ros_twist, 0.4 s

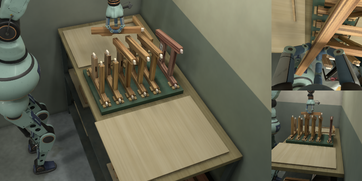R 503 -99 262, 5 -13 -99, -39 -91 10, 17, tips 0 -25 146, 5 11 140, -6 11 140. Base. Camera -32 -1434 1315, 32 62 -72, 92 -39 7

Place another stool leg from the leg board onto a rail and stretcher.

twist: {linear: {x: -0.161, y: -0.212, z: 0.069}, angular: {x: -0.06, y: -0.38, z: -1.68}}
gripper: {position: 0.002}
thumb: {thumb_x: 0.000, thumb_y: 0.000, thumb_z: 0.000}
index: {index_x: 0.000, index_y: 0.000, index_z: 0.000}
middle: {middle_x: 0.000, middle_y: 0.000, middle_z: 0.000}
cmd_vel: {linear: {x: 0.000, y: 0.000}, angular: {z: 0.000}}
